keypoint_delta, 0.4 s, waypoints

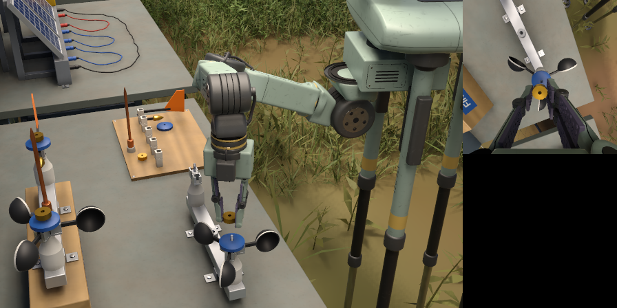R -8 659 900, 0 100 0, 99 0 -14, 24. Base. Camera 859, 0 51 86, 100 1 0

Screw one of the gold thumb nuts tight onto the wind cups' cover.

R501516484506499499494500502 B500500500
